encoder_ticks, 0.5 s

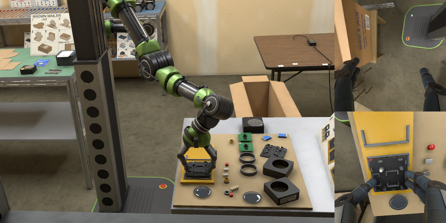R joints 49 42 47 -32 -114 -56, 421 -686 978, 0 0 -100, 100 1 0, 61, tips 0 -38 145, 12 39 147, -12 39 147. L joints 0 -57 145 0 -108 0, 138 219 982, 34 0 -94, -94 0 -34, 126, tips 0 75 145, 12 -74 147, -12 -74 147. Torso joints 761. Base. Camera 494 -1816 1762, -13 88 -45, 99 11 -6
2600,2522,2584,1687,753,1416,61,0,-38,145,12,39,147,-12,39,147,2052,1404,3693,2048,817,2042,126,0,75,145,12,-74,147,-12,-74,147,761,0,0,2048

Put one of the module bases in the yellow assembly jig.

2600,2525,2566,1690,765,1425,46,0,-16,140,12,21,144,-12,21,144,2052,1404,3693,2048,817,2042,126,0,75,145,12,-74,147,-12,-74,147,761,0,0,2048
